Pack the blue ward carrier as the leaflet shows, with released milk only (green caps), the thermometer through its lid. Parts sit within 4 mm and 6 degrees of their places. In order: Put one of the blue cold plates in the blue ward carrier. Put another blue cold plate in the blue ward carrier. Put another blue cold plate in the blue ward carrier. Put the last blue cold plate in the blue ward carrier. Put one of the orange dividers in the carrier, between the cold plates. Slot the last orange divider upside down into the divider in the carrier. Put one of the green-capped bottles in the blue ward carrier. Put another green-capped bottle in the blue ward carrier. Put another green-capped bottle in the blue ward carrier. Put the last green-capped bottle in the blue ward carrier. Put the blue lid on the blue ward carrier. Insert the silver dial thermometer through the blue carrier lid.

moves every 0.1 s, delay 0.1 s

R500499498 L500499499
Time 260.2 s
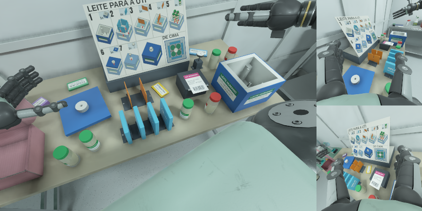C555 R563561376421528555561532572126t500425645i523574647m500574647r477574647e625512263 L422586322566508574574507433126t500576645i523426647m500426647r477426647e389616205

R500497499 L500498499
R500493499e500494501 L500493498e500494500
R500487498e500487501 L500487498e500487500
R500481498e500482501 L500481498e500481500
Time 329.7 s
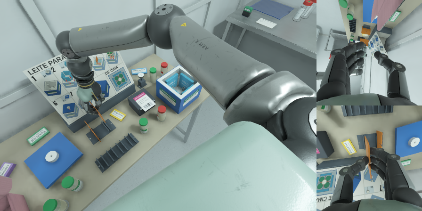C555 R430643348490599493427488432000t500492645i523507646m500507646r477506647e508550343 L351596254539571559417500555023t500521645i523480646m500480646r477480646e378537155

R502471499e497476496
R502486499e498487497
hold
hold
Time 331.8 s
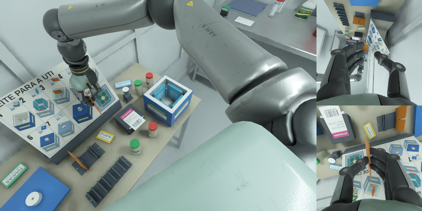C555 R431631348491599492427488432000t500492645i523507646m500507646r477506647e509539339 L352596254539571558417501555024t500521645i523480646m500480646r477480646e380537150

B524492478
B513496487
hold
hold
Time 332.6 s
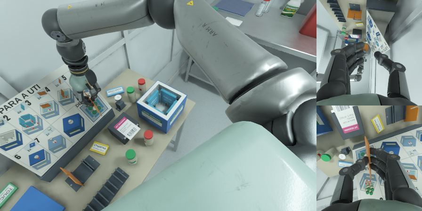C555 R431630348490599493427488432000t500492645i523507646m500507646r477506647e509539344 L352596254539571559417500555024t500521645i523480646m500480646r477480646e378537156

hold
hold
hold
hold
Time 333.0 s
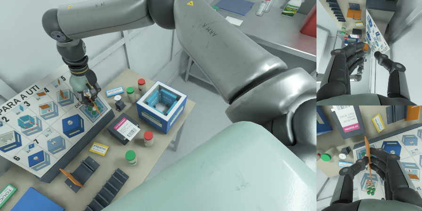C555 R431630348490599493427488432000t500492645i523507646m500507646r477506647e509539342 L352596254539571559417500555024t500521645i523480646m500480646r477480646e378537155

R513499503500506500500
R525499507500512500500
R539498511500519500500
R549497514500524500500e546496516
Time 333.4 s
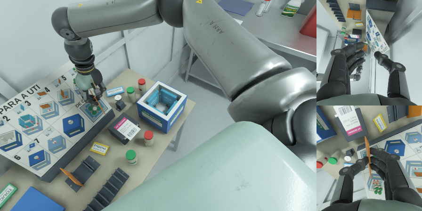C555 R437630350490599494420488441000t500492645i523507647m500507646r477506647e515540346 L352596254539571559417500555024t500521645i523480646m500480646r477480646e379537155

R554497515500527500500e549491513
R554497514499528500500e549496510
R553497513499528500500e551503508
R552498514500527500500e548503504
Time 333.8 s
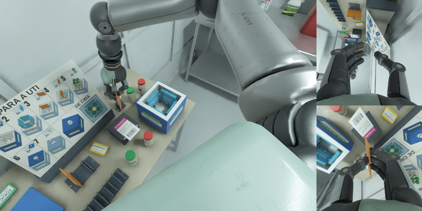C555 R459629356488599498403487478000t500492645i523507646m500507646r477506647e536538351 L351596254539571559417500555024t500521645i523480646m500480646r477480646e378537155

R552498515500527499500e545496500
R554498515500528499500e546493497
R554497514500528500500e546496494
R554498514499527500500
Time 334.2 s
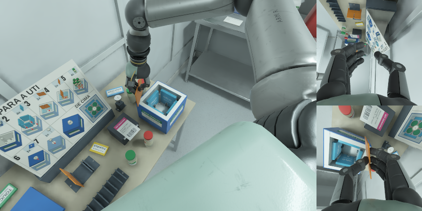C555 R481628362488599503403487519000t500492645i523507646m500507646r477506647e558537352 L351596254539571559417500555024t500521645i523480646m500480646r477480646e378537155

R553500514499527500500
R548503514500525499500t500519490r500488494
R533511509500517499500
R516517504500508499500
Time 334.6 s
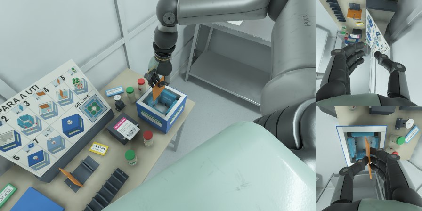C555 R502629369490599507417488554000t500492645i523507647m500507646r477506647e577539347 L351595254539571559417500555024t500521645i523480646m500480646r477480646e377537155

R505513501
hold
hold
hold
